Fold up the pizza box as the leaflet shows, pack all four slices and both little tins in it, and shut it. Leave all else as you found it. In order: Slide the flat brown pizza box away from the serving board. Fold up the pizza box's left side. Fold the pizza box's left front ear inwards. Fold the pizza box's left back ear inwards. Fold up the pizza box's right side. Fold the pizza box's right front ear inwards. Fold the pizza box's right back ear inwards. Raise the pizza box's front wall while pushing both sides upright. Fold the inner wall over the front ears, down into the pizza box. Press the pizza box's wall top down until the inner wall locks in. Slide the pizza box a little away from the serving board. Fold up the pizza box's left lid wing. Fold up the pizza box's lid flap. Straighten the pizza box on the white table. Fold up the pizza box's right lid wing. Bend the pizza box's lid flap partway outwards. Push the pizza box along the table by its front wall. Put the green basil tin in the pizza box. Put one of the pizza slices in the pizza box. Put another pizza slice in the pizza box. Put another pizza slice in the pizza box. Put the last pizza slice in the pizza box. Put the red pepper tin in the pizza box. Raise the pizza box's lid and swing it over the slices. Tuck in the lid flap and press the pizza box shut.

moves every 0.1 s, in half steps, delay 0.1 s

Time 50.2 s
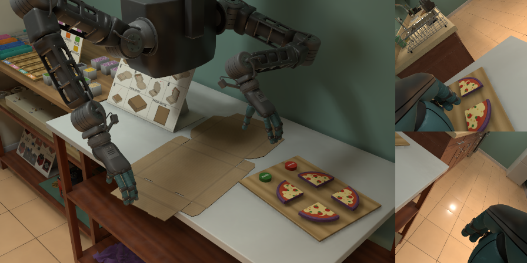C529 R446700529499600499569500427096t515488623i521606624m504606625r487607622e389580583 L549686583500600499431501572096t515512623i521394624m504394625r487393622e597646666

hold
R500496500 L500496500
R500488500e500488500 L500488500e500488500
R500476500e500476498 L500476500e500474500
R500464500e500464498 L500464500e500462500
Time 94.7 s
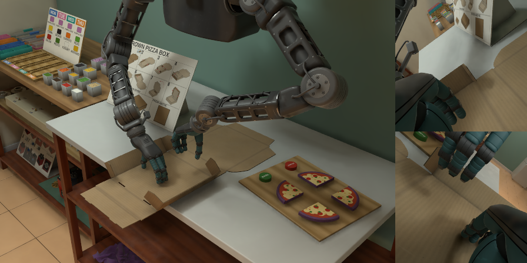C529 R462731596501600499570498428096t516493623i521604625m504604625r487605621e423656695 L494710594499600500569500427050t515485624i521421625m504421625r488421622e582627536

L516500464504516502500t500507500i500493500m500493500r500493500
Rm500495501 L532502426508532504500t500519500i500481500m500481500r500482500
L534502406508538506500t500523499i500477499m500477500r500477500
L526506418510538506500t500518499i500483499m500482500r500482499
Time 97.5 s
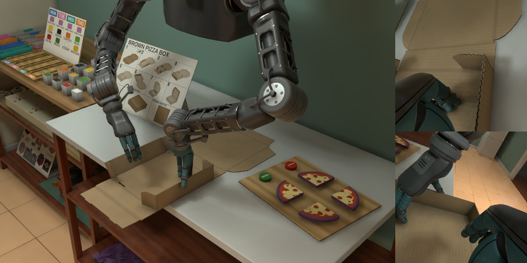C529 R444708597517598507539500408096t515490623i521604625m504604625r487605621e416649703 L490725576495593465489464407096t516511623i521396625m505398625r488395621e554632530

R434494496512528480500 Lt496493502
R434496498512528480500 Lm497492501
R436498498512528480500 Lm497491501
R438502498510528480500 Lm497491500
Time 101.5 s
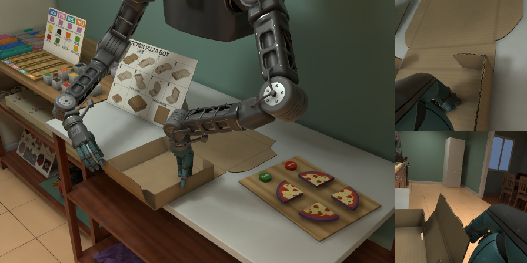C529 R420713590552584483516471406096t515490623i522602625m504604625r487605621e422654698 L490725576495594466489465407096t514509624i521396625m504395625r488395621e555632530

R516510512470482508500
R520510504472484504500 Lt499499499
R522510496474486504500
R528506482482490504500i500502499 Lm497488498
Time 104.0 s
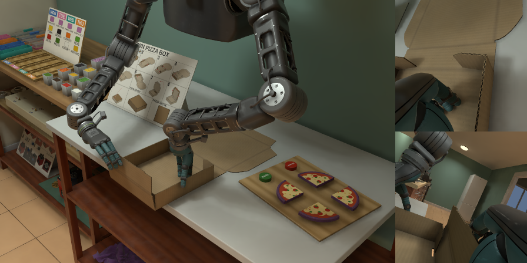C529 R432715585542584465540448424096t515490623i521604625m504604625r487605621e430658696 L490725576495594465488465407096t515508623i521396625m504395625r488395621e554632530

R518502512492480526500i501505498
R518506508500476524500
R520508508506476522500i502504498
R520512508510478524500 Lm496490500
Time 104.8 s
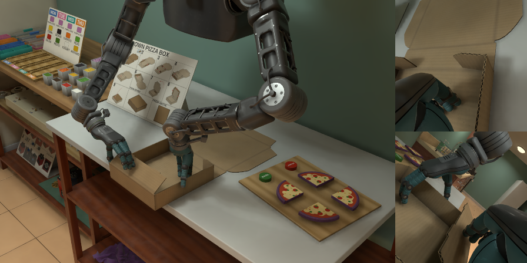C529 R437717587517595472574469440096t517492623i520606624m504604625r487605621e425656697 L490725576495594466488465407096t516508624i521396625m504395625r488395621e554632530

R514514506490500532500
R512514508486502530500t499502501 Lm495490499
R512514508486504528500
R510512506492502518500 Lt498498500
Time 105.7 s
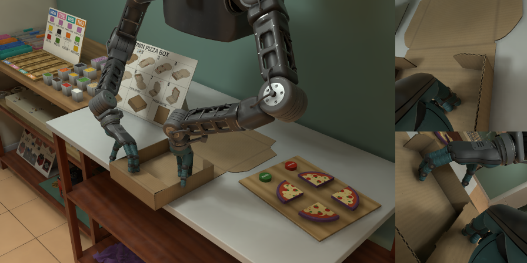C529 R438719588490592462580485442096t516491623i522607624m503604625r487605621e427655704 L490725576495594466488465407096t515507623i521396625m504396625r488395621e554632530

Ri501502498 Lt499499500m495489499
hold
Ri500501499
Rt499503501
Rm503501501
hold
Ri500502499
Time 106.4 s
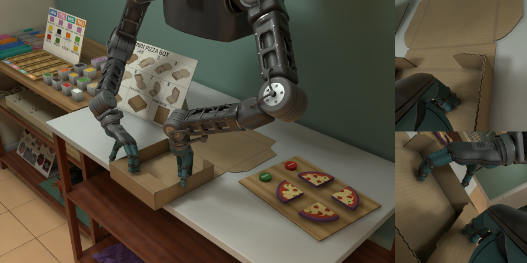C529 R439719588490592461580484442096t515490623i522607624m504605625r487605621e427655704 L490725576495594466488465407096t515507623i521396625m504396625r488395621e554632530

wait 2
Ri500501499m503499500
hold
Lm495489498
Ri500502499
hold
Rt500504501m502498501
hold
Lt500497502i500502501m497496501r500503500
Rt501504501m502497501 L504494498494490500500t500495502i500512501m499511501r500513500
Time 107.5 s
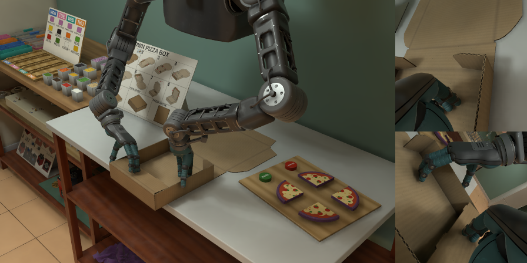C529 R439719588490592462580485442096t515490623i521606624m504606625r487605621e428655704 L490725576495594465488465407096t515507623i521396625m504396625r488395621e554632530

L506464494496482502500t500496501m500513501
R500508502 L504452492498474504500t499499500i500510499m501511500r500512500
Rm502496501 L498460492500468506500i500509499m501511499r500512500
L494474496502464506500t500502500i500510500m501512500r500512500
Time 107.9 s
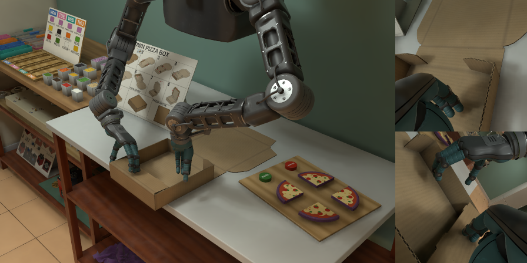C529 R439719588490592462580485442096t515490623i521606624m504606625r487605621e427655704 L490718574498593464502464407081t515504625i521410625m503408625r488410621e558629528

Ri500501499m501495501 L492480494502462506500i500505500m500512500r500505500
Ri500501499 L492484494502462506500i500505500m500505500r500504500
Ri500501499 L492486494504464508500t500497500i500501500m500499500
Rm501494501 L488486494504464508500t500484502i500508500m500502500
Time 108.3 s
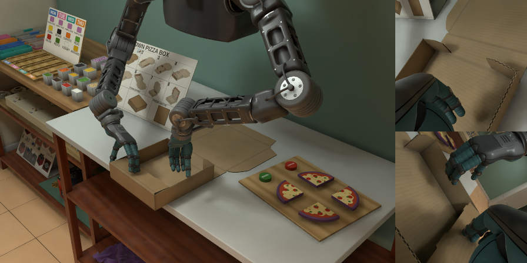C529 R439719588490592462580485442096t515490623i521606624m504606625r487605621e427655704 L488714573503594466529467410072t515506625i521418625m504420625r488419621e564628528

L488488494504464506500t500495500i500503500m500502500
L486488494502464506500t500492499
L486492492502464506500t500496499
Rm502493501 L484494490504462508500t500493499i500499500
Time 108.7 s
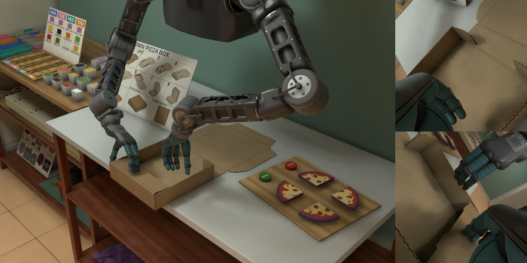C529 R439719588490592462580485442096t515490623i521606624m504606625r487605621e427655704 L486711572507595470554471421059t515495625i521422625m504421625r488421621e568627529

L482496490504462508500t500498500i500502500m500501500
Rt501504501i501502499 L482496490504464506500t501486499i500508499m500505499
Ri501502499 L478498490504464506500t500495500i500499500m500501500
Rm501493501 L476500488502464508500i500499500
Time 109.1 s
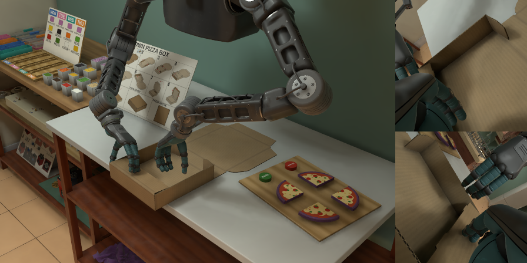C529 R439719588490592462580485442096t515490623i521606624m504605625r487605621e427655704 L482710570510596475575476438046t516485624i521426625m504424625r488421621e571628531

L478502490502464508500i500495500m500497500
L478502488504464506500i500498500
Rm501493501 L476500488504464506500m500499500
Rt502504501 L476500488502464506500
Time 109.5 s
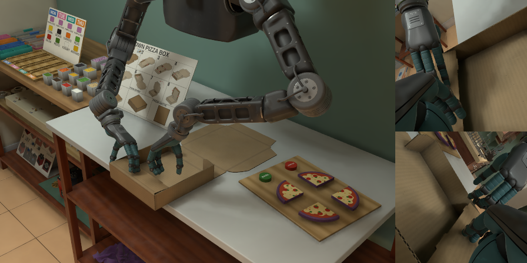C529 R439719588490592462580485442096t515490623i521606624m504605625r487605621e427655704 L477710567511598481590482460049t515486625i521422625m504421625r488421621e572631534

Ri501502499 L478502490502462506500e500516514
L478502488502462508500
Rm501492501 L478500488502464508500
L478502488504464506500
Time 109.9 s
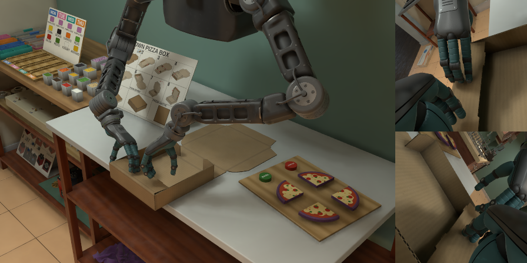C529 R439719588490592462580485442096t515490623i521606624m504605625r487605621e428655704 L472710565511598486598487486050t515486625i521421625m504421625r488421621e572634537

L478502488504464506500
L478502490502464508500
L478502490502464508500
L480504490504462506500
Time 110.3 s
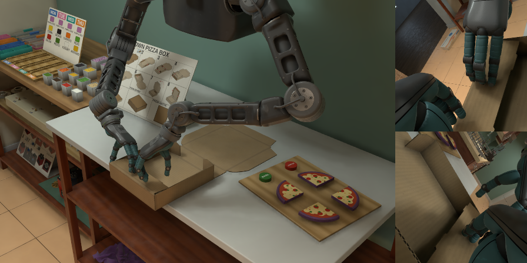C529 R439719588490592462580485442096t515490623i521606624m504604625r487605621e428655704 L467710563508599491599493512050t515486625i521421625m504421625r488421621e572639541

L482506490504462506500
L484510492502464506500
L484514492502464506500
L486516494502464506500
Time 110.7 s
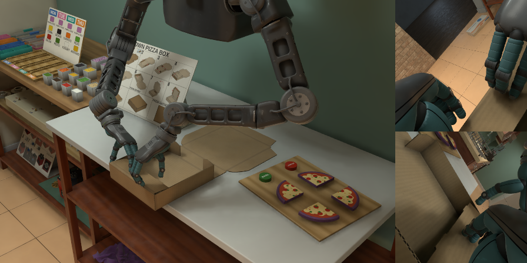C529 R439719588490592462580485442096t515490623i521606624m504604625r487605621e428655704 L463712561506600496592496539050t515486625i521421625m504421625r488421621e570645548

Ri502503499 L490516496502464508500e490526532
L490518496502466508500
L492522496502468506500
Ri501502499 L492528498502478504500
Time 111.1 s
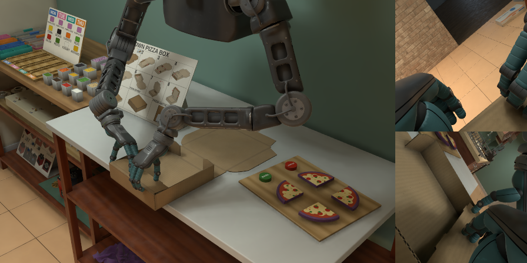C529 R439719588490592462580485442096t515490623i522607624m504604625r487605621e427655704 L460715559501600499579500561050t515486625i521421625m504421625r488421621e568651555

Ri500501499 L496534498
Ri499498501 L500530500t501499500
Ri499498500m500498500 Lt502499500
Ri499499500m499501500 Lt502499500
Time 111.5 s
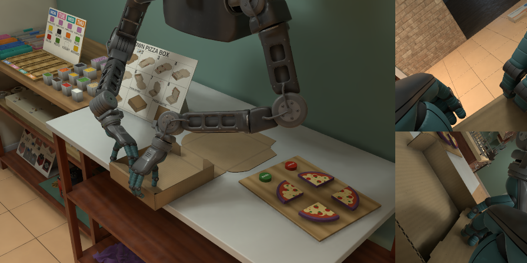C529 R439720588489592463580486442095t516491623i522605625m505598626r487605621e428655704 L459721559500600500574500567049t514485624i521421625m504421625r488421621e566654559

Rt500503500m499503500
Rm499505499
Rm500505499
Lt503500500
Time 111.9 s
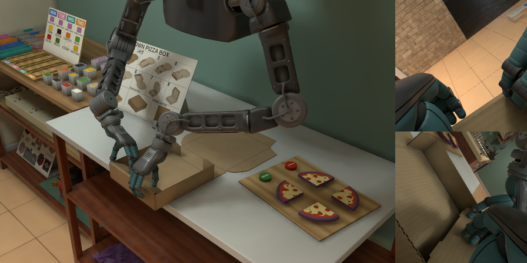C529 R438720588489592463580487442095t516492623i521604624m504602626r487605621e428655704 L459721559500600500574500567049t514485624i521421625m504421625r488421621e566654559

Rm500502500
Rt499502500 Lt503500501
hold
hold
hold
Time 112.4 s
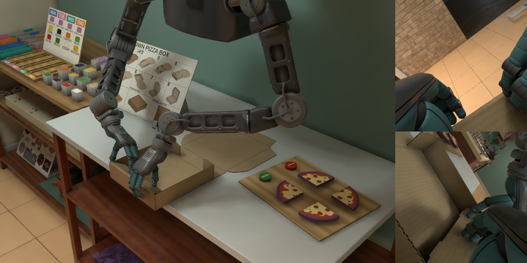C529 R439721588489592463580486442096t516492623i521604624m504604625r487605621e427655704 L459721559500600500574500567049t515485624i521421625m504421625r488421621e566654559

hold
Rt499502501 Lt503500500
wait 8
Rt499503500
hold
Rt499503501
Rt499503501 Lt502499500
hold
Lt501500500i500505500m500504500r500505500
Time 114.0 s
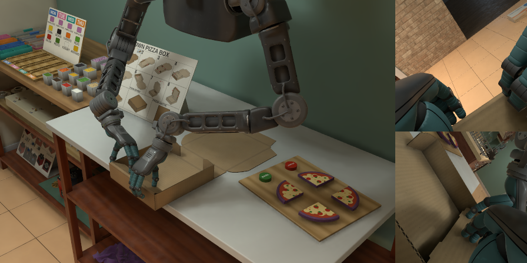C529 R439720588489592463580486442096t515491623i521604625m504604625r487605621e428655704 L459721559500600500574500567049t515485624i521421625m504421625r488421621e566654559

L502506502t500501500m500505500
L502510502i500505500m500505500r500505500
L504512504i500505500m500505500r500505500
L504512504i500505500m500505500r500505500
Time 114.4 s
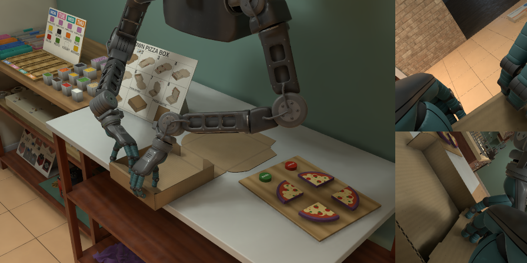C529 R439720588489592463580486442096t515492623i521604625m504604625r487605621e428655704 L459721559500600500574500567045t515486624i521427625m504426625r488426621e566654559

Rt499502500 L504514502i500505500m500505500r500505500
L502514500i500505500m500505500r500505500
L500514498i500505500m500505500r500505500
L500516498i500499500m500505500r500505500
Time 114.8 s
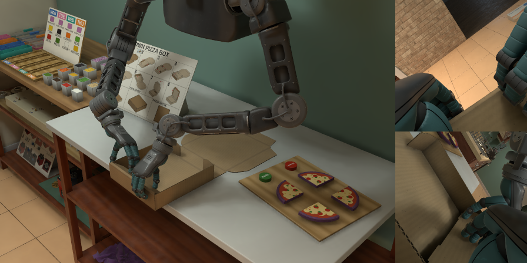C529 R439720588489592463580486442096t515492623i521604625m504604625r487605621e428655704 L459723559500600500574500567040t515487624i521432625m504432625r488432622e566654560

Rt499503500 L502516500i500498500m500505500r500505500
L502516500t500492500i500503500m500501500r500502500
Rt499502500 L502516500t501489499i500506499m500500499
L500516500
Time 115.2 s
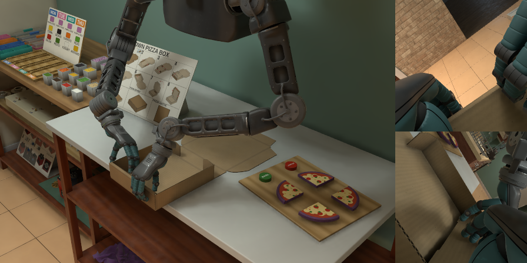C529 R438720588489592463580486442096t515493623i521604624m504604625r487605621e428655704 L459726559500600500574500567036t515485624i521434625m504435625r488436622e565655560

L498512498t501494500m500501499r500502499
L496506498t501493500i500505499m500503500r500503499
L496502496t501493500i500506499m500503500r500501500
L496502494t501491499i500506499m500504500
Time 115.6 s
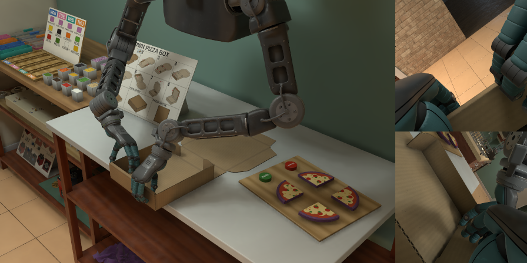C529 R439720588489592463580486442096t515492623i521604625m504604625r487605621e428655704 L458727559500600500574500567027t515480624i521438625m504437625r487437621e565655561

Rt500502501 L496502496t501489498i500507498m500504499r500501500
Lt501488497i499507498m500504499
L498500500500500500500t501487497i499508498m500504499
R500498500 Lt502487497i499508498m500504499r500501500
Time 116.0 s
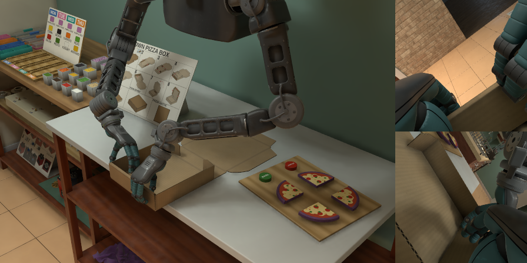C529 R439720588489592463580486442096t515491623i521604625m504604625r487605621e428655704 L458727558500600500575500567021t515476623i521441624m504440624r488438621e564655561

R496480508 Lt502487498i500509498m500505499r500501500
R494460516 L502500502t502487497i500509497r500501500
R504452512506504502500t500502500 L514500508500496500500t501486497i500510497m501505499r500502500
R522452504514510502500t500498500 L530500512500492500500t501485496i499511497m501506499e522494502
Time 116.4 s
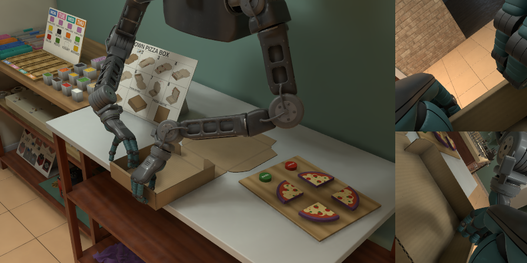C529 R438715590489592463580487441096t515493624i521604625m504604625r487605621e426654706 L458727558500600500574500567013t515471623i521444624m504443624r488439621e564655561

R540468494524514502500t500496500 L542502512500492500500t501484495m501506498r500502499
R546490486530518504500 L540502512500492500500t502481495i499512496m500507498r500502499
R548500482532520506500 L538500512500490498500t502479493i500513495m500507497
R546500484532520504500 L540502514500490498500t502477493i500514495m500508497
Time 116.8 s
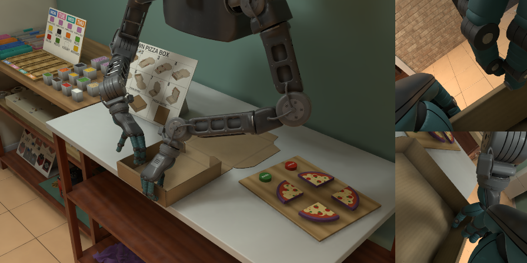C529 R446710589483597482573500432096t515490624i521604625m504604625r487605621e430657703 L466727561499600500570500572011t515471624i520446625m504445625r488442620e570654562

R530500490520514502500 L540502516500492500500t502476492i499515494m500509496
L538502514500492500500
R500502504502500500500 L524502510t503475491i499515493m501509496r500501500
R500500502 L510502504t503475490i500516493
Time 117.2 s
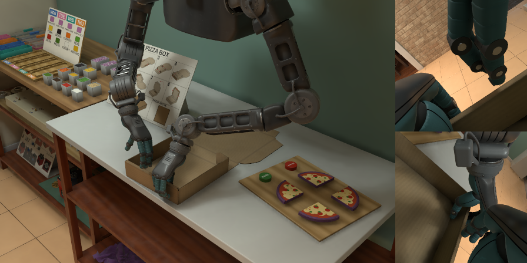C529 R451710588480598496567510427096t515490624i521604625m504604625r487605621e436660695 L474727564500600500565500576008t514469624i520447625m503446624r488442620e576653564

Lt503474490
Lt502472489i497517493m500510496r500501500
hold
Lt502474490i497514494m500508496
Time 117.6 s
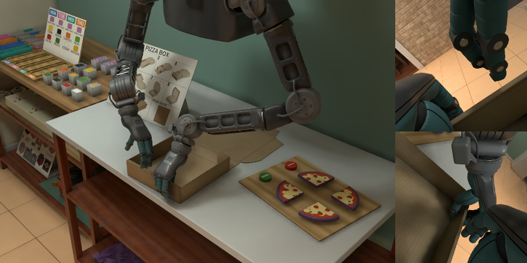C529 R451710588481598496567510427096t515490624i521604625m504604625r487605621e436660695 L474727564500600500565500576004t515468623i521450625m504449624r488444620e577652565

Lt503480493i501511496m501506497
Lt503484495i501508497m501505498
Lt502486496i500507497m501504498r500499501
Lt501488496i499506497
Lt501489497i500505498m501503498
Lt501490498i499504499m500503499
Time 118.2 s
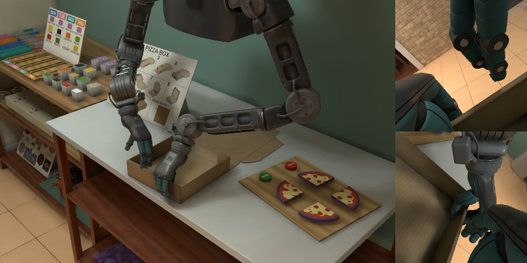C529 R451710588481598496567510427096t515490624i521604625m504604625r487605621e436660695 L474727564500600500565500576005t515469624i521449625m504449625r488443621e577652565

Lt501489497i499506498r500501500
Lt502479493i499511495m500506497r500502499
Lt503471488i499516492m501509495r500503499
hold
Lt503470487i498517492m501510495
Li500518492r500502500
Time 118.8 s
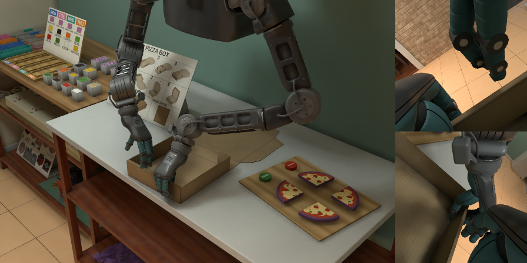C529 R451710588481598496567510427096t515490624i521604625m504604625r487605621e436660695 L474727564500600500565500576004t514468624i519450625m504449624r488446620e577652565

Lt504471488
R498502500
R498510496500492500500
R496518494500484500500 Lr501502500
R498520496500486500500
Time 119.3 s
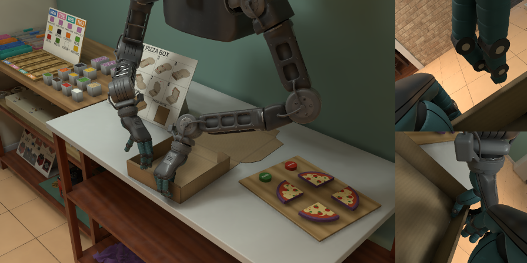C529 R451711588481598495570510430096t515490624i521604625m504604625r487605621e435660694 L474727564500600500565500576004t515468624i520450625m504449625r487447620e577652565

R500518500
R502514500
R502514502
R504514504
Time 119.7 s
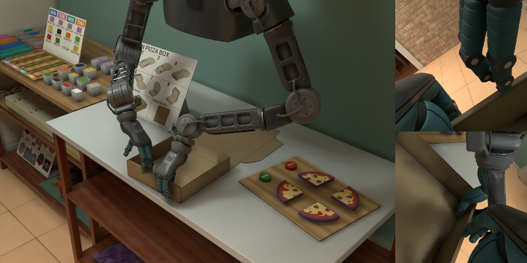C529 R451714587481598494573510433096t515490624i521604625m504604625r487605621e434660693 L474727564500600500565500576004t515468624i520450625m504449625r488448621e577652565

R504520506
Ri501501500
hold
hold
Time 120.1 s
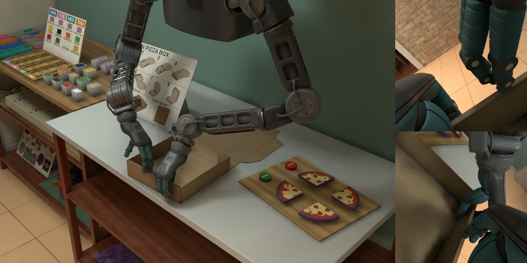C529 R451715588483598492574507433096t515490624i519602625m504604625r487605621e434660694 L474727564500600500565500576004t515468624i520450625m504449625r488448621e577652565

R502520506i503502499 Lt503473490i499514494m500509496
R504522506i503503499 Lt503478492i500511495m500507497
R504524506 Lt502481494i500509496m501506497r499500500
R504528506i503502499 Lt503484495i500508497m501505498
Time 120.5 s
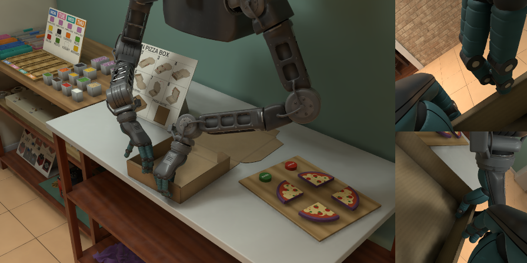C529 R451715588483598491574506433096t515490624i519603625m504604625r487605621e434660695 L474727564500600500565500576004t514469624i521450625m503450625r488448621e577652565

R506530508i504501500 Lt502486496i499506498
R506532508i504499500 Lt502487496m500504498
Lt502488497i500505498
R504532510i504498501 Lt502488497
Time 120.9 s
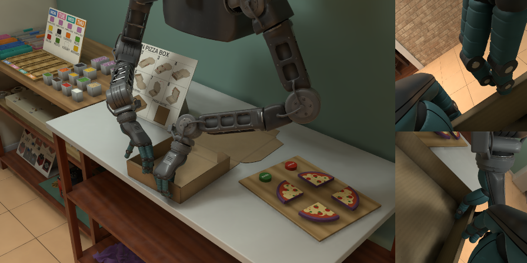C529 R451716587485598490574504433096t515490624i519602625m504604625r487605621e434660695 L474727564500600500565500576005t515470624i520450625m503450625r487448621e577652565

R504532510i505497501 Lt502489497i500504498m501503499
Ri505495502
Ri505494502 Li500503499
Ri505493502
R504532510512500510500i505492502 Lt501490498
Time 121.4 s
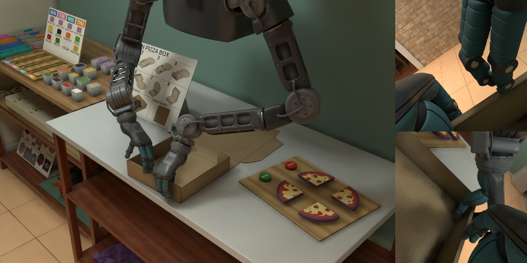C529 R452716587485598489574504432096t515490624i520600625m504604625r487605621e434660695 L474728564500600500565500576006t515470624i521450625m504449625r487448621e577652565

R504536510i505492502 Lt501491498
R502538512i505491502 Li500503499m500503499
R502540514 Lt501492498
R502542514i505491502
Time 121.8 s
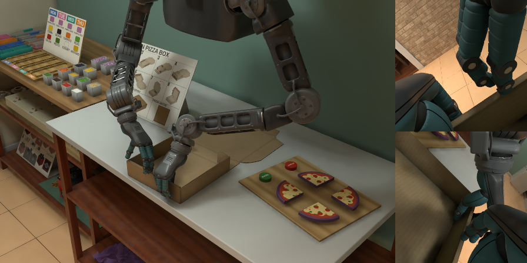C529 R452716587485598488574503432096t515490624i520598626m504604625r487605621e434660695 L474727564500600500565500576006t515470625i521450625m504450625r487448621e577652565

Lm500502499
Li500502499
hold
hold
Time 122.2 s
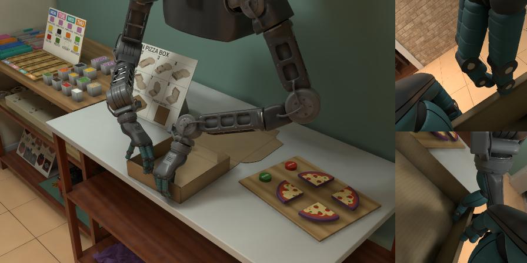C529 R452716587486598488574502432096t515490624i520597626m504604625r487605621e434660695 L474728564500600500565500576006t515470625i521450625m504450625r487448621e577652565

R500542516 Lt501496499i500501499m500501499
Lt500501500i500501500m500501500
R500538514 Lt500502500i500498500m500498500r500498500
R498532514 Lt500504500i500496500m500496500r500495500
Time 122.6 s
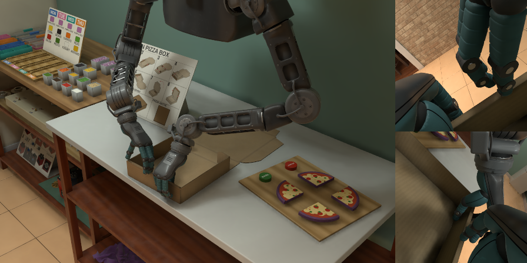C529 R452716587486598488574502432096t515490624i520597626m504604625r487605621e434660695 L474728564500600500565500576008t514472625i522449625m504449625r487448621e577652565

R498524510 Lt500509499i501482501m500488500r500486500
R496516508i505491502 Lt501507499i500487500m500485500
R496514508 Lt501501500i499490500m500489500r500491501
R498516510 Lt500495500
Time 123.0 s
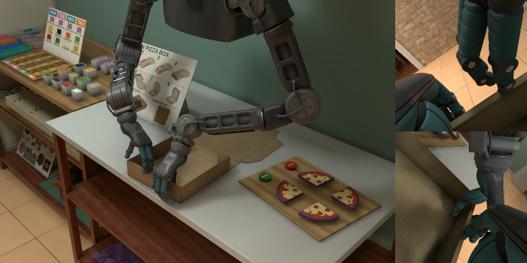C529 R451715587484598490573505432096t515490624i523599626m504604625r487605621e434660695 L474727564500600500565500576029t515479624i522436626m504436625r487435621e577652565

Re510504494 Lt500494500
Ri502491501 Lt500496500
Ri501491501
hold
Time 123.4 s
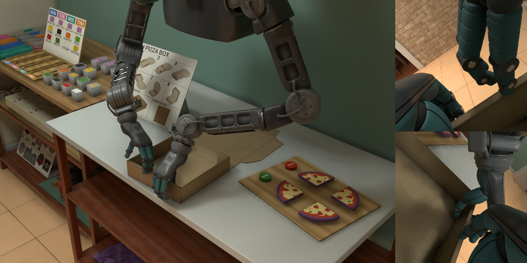C529 R451715587483598491573506432096t515490624i523599626m504604625r487605621e435660694 L474727563500600500565500576025t515474624i521434625m504433625r487433622e577652565

Ri501490502
Ri501490502 L500502504
Ri501490502
Ri500490502 L502502504
hold
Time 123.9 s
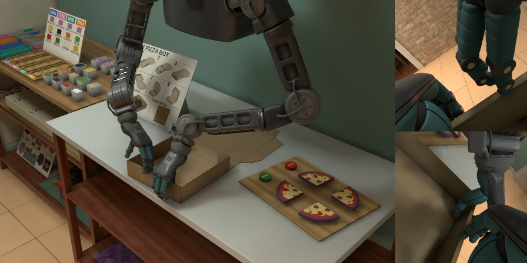C529 R452715587483598491573507432096t515490624i522599626m504604625r487605621e435660694 L474728564500600500565500576025t515473624i521434625m504433625r487433622e577653565

hold
hold
R494498508 L502500502
R494482502506500504500 L506500504
R496478476498502490500 L506500506500502500500
